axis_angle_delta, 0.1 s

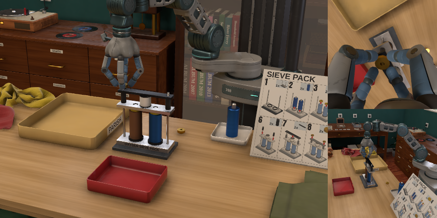R 631 -209 234, 0 0 -100, -48 88 0, 31, tips 0 -25 156, 25 0 156, 0 25 157, -25 0 156. Base. Camera 1859 668 777, -79 -46 -39, -51 86 1

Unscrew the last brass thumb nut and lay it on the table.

position: 0.0 0.0 0.0; rotation: 0.00 0.00 -1.00 29.1; gripper: 4.3; thumb: 0.0 -0.5 0.1; index: 0.5 0.0 0.1; middle: 0.0 0.6 0.0; ring: -0.5 0.0 0.1
base: 0.0 0.0 0.0
